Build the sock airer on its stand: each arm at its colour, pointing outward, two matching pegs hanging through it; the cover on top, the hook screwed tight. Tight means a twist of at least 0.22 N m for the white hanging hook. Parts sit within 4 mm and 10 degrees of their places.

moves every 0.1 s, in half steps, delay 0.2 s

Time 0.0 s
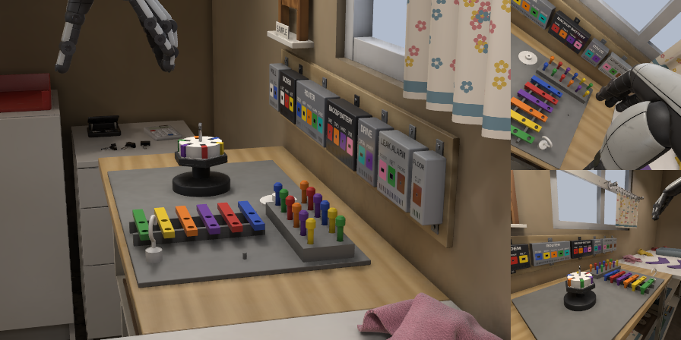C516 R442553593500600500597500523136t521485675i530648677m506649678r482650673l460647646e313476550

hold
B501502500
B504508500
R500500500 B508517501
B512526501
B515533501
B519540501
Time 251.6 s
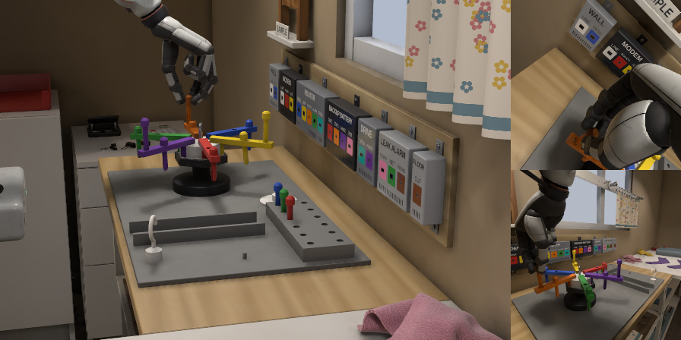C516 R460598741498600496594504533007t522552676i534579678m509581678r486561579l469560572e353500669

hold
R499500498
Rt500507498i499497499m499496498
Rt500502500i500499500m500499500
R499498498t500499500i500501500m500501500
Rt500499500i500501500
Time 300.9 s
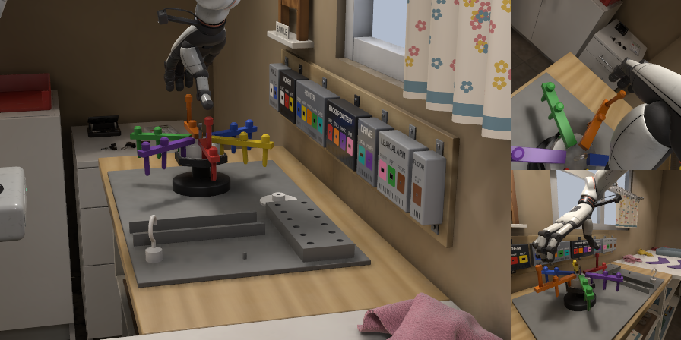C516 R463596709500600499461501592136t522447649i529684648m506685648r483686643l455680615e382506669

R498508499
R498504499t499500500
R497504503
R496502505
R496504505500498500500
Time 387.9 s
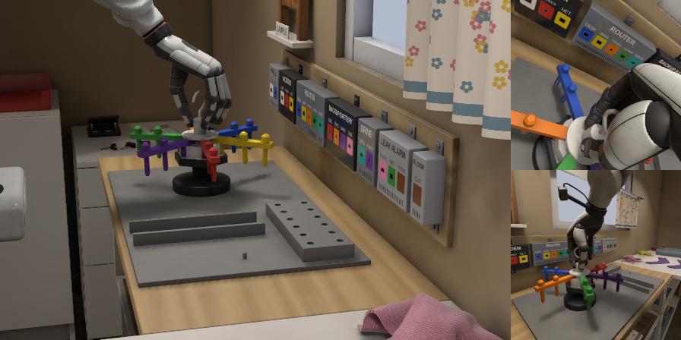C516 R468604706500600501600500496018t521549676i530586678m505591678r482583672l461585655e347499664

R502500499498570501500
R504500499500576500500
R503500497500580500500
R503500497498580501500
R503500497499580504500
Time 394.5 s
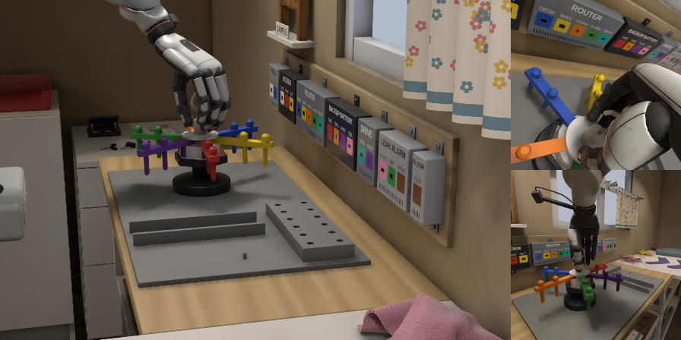C516 R469604706499600500593501464040t521536676i530597678m505597678r482598672l461600655e355500668

R497498497502456499500
R497498495502458499500
R497498495501462498500
R499496496501464498500
R499498498502466501500
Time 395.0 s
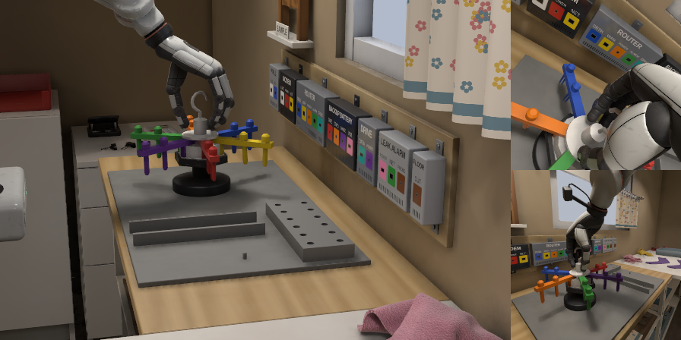C516 R468604706499600500599501511040t521536676i530597678m505597678r482598672l461600655e347499664

R499498496502466501500
R499498496502466499500
R499498498502464501500
R499498498502460501500
R499498496502460501500
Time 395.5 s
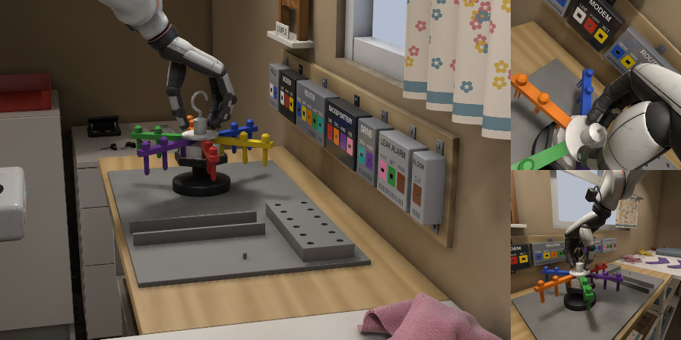C516 R468604705500600500590500543040t521536676i530597678m505597678r482598672l461600655e347499665

R499498496502460501500
R499500498502452501500
R499500498501446502500
R499500496501438502500
R500500494501430502500
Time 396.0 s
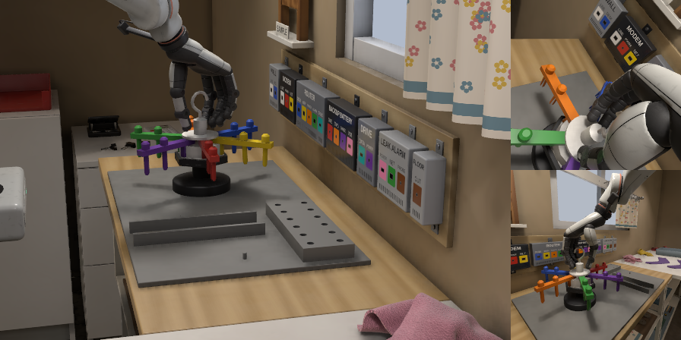C516 R468603705500600500565500576040t521536676i530597678m505597678r482598672l461600655e354500665

R500500494501426502500
R500500494501428502500
R499498496501442502500
R499494498499462504500
R496490499499476504500
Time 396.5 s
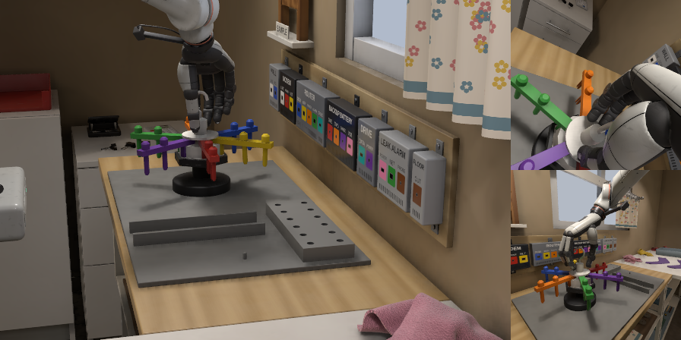C516 R468603704501600500505500600040t521536676i530597678m505597678r482598672l461600655e373503666

R494488500499480502500
R496486501499480502500
R498482499499480502500
R499480498499482502500
R499478498499482502500
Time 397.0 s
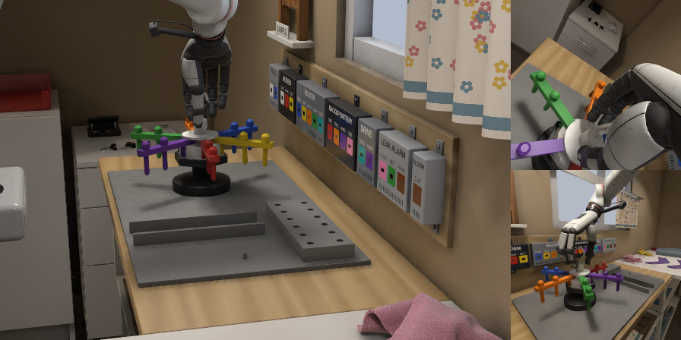C516 R467600704500600500482500598040t521536676i530597678m505597678r482598672l461600655e380505666

R499474498500480500500
R499468498500476500500
R499468498499476502500
R501476498499480502500
R501486498499488502500
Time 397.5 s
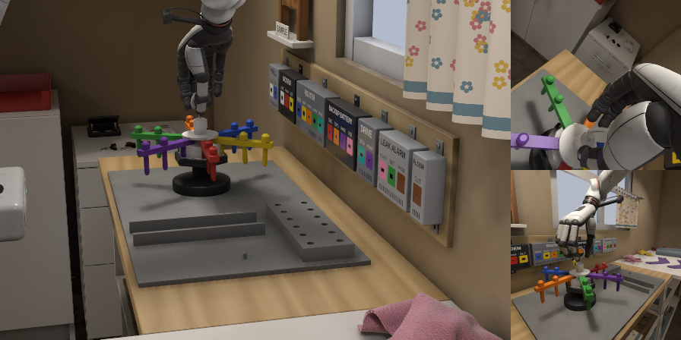C516 R467593704500600500462500593040t521536676i530597678m505597678r482598672l461600655e384507667

R498494499
hold
hold
hold
R496496499501504498500t500505500i500496500m500495500r500496500l500495500
R496496499501506498500t500510500i500491500m500489500r500490500l500489500
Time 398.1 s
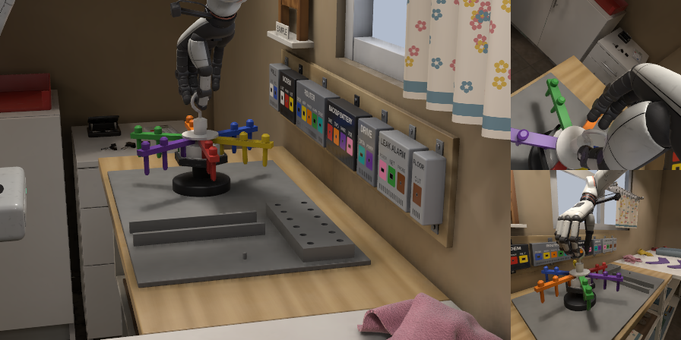C516 R468591704499600500455500589040t521536676i530597678m505597678r482598672l461600655e387508668

R497496497501506498500t500511500i500489500m500488500r500489500l500488500
R499498498500506500500t500511500i500489500m500487500r500489500l500488500
R496496499500508500500t500509500i500490500m500494500r500496500l500494500
R496498499500510500500t500503500i500496500m500495500r500496500l500496500
R496498499501510498500t500503500i499496500r500496500
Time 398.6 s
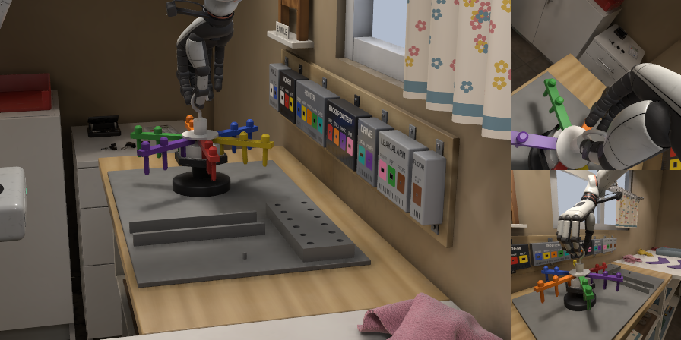C516 R467591704500600500459500591017t522547676i530586678m505584678r482586672l461588655e385507667

R498498499501508498500t500504498i499498499m501497499r500491500l500494500
R498498499500508500500t501511496i499494498m501496498r500498500l500499500
R498498499500506500500t501512496i500495498m500495498r500495500l500495500
R498498499500506500500t501510497
R498498501500510500500i500497499r500496500
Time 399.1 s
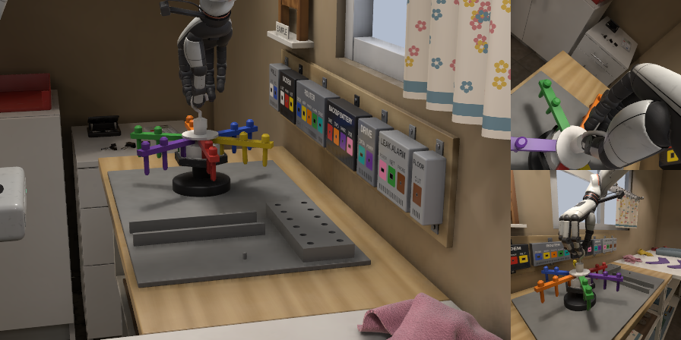C516 R467591704500600500467500594004t521554676i529578677m506579678r482578673l461581655e382506667

R498496501500528500500t501506498
R495496503501546498500l500499500
R495496503501554498500t501505499
R497498503501558498500
R497498503501558498500
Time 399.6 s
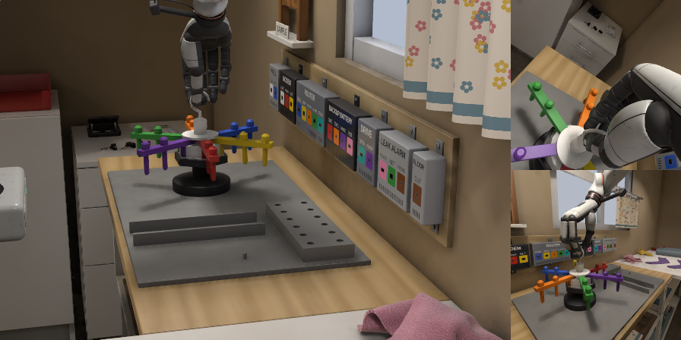C516 R467591704499600499488501599000t521557675i530577677m505576677r482575673l461578655e376504666

R497496503501558496500t501504499r500499500
R499498504501556496500t501502499i500498500l501499500
R499498504501556498500t501501500i500499501m500500501
R499496502499556498500t501500500
R501496502499556498500i500501500r500499500
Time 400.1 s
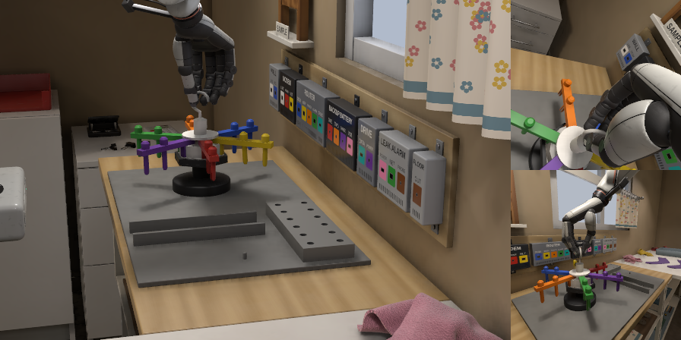C516 R467591705499600500540500591000t521557675i530577677m505576677r482575673l461577655e360500665

R501498502499554498500i500500499r500498500l500499500
R502498501499550498500t501500501i500501500r500497500
R502498501499548498500t501499501
R502498501499544498500
R502498501499542498500
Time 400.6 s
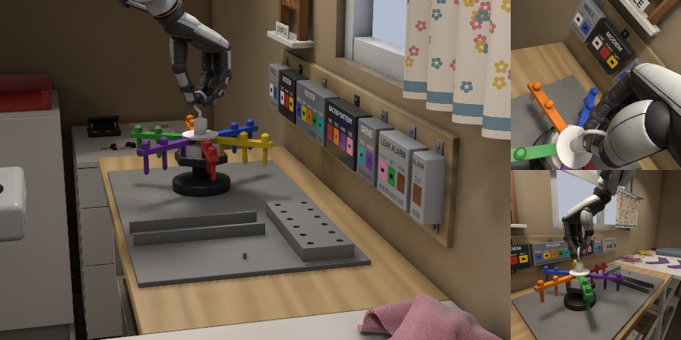C516 R468591706499600500580501560000t521555676i530578677m505577678r482574673l461576655e347499664

R502498501499542498500
R502498501501542498500
R502498501500542500500
R502498499498544499500
R502500499498548499500
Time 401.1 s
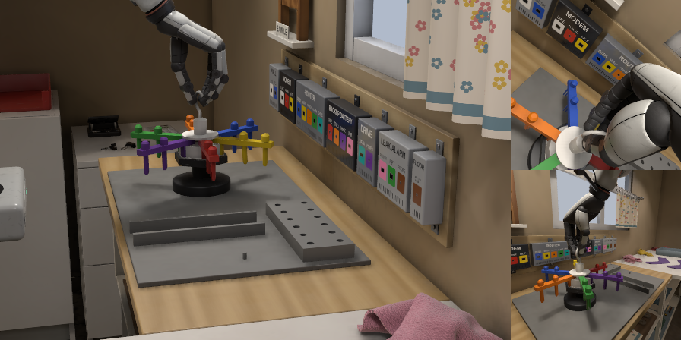C516 R468591707500600500597500523002t521554677i530578678m505577678r482572673l461575655e343499663

R504498499498552499500
R505498497498556499500
R505498497498556499500
R505498497500556500500
R503500497500558500500
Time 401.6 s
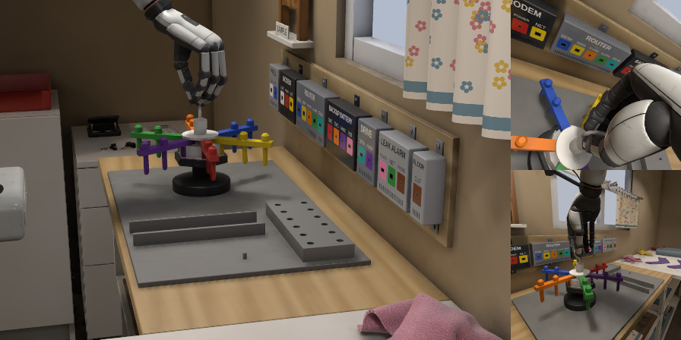C516 R469591707500600500597501478003t521554677i530578678m505577678r482572673l461575655e347499664

R504500495498558499500
R504498495498556501500
R503500497499556502500
R501500496499556502500
R502500494499556502500
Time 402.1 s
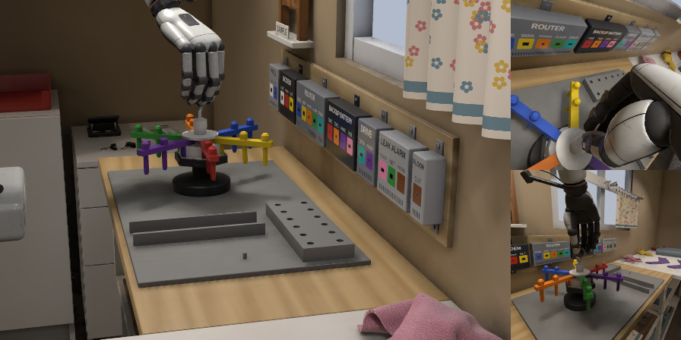C516 R470590706501600500572500431003t521553677i530578678m505577678r482572673l461575655e358500671

R502500494499556502500
R500498494499556502500
R500500494499556502500
R500500494499558502500
R500500494501556502500
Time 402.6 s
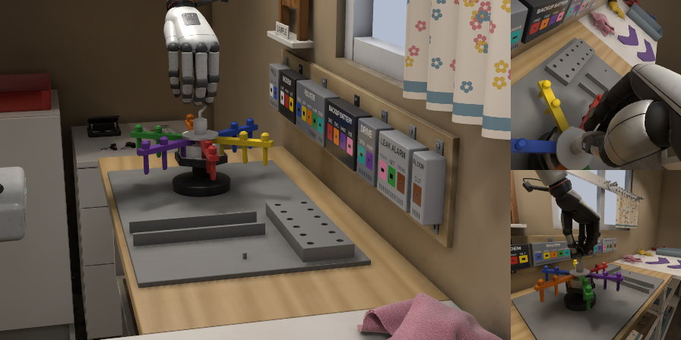C516 R471590706501600500527500404003t520553677i530578678m505577678r482572673l461575655e372504680

R498498491501556502500
R498498493501556502500
R498500493499554502500
R495500495499546502500
R495502495502534501500
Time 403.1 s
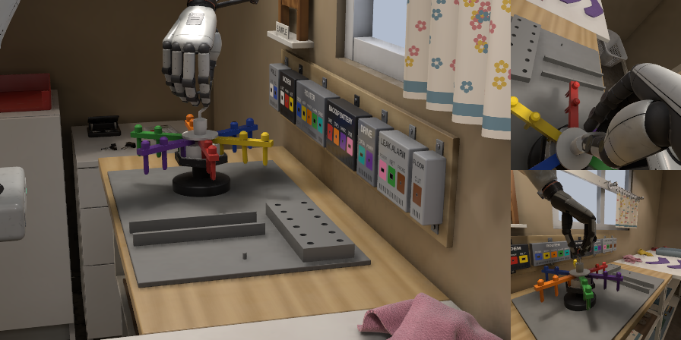C516 R471590704501600500474500403005t520552677i530578678m505577679r482572673l461575655e386511686

R495502495502528501500
R495500495502528501500
R497500495502528499500
R495500495504528499500
R495500495505530497500
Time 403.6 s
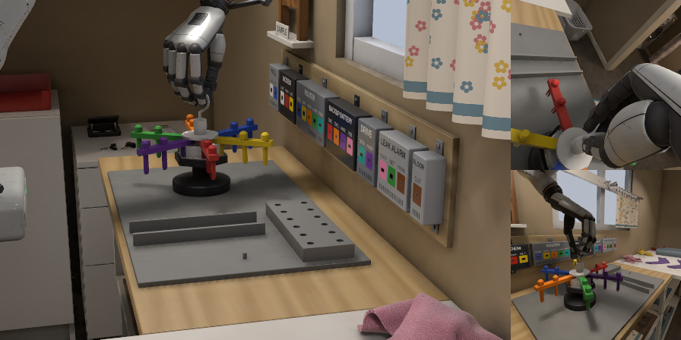C516 R471591704501600500443501418006t519550677i530578678m505578678r482572673l461575655e393515687

R495500495505530497500
R493500496505528497500
R493500496503528497500
R495500496504530495500
R494500498504530495500
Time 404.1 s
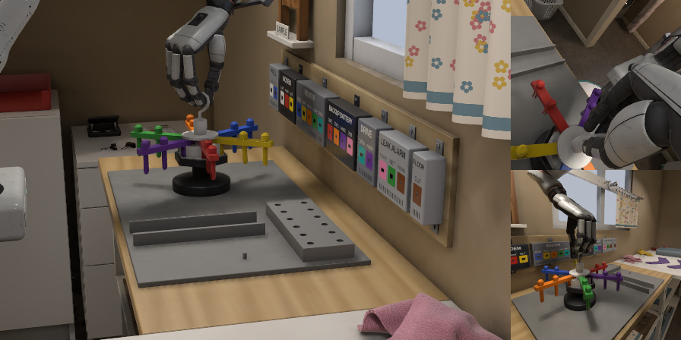C516 R471591703504600503424505436007t518549677i530578678m506578679r482572673l461575655e395516685

R492500498503530497500
R494500498502528499500
R494500498502530499500
R494500500502530499500
R494500500502530499500
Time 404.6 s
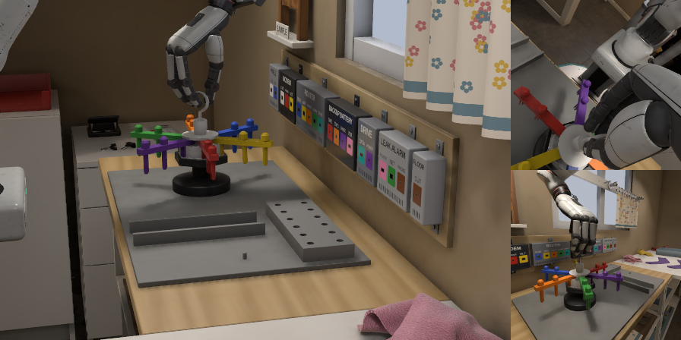C516 R470591702509600503410509458009t516548678i530578678m506578679r482572673l461575655e396515682

R496500501500530500500
R496500501499530502500
R496500501501530502500
R496500501501530502500
R497500503501530504500
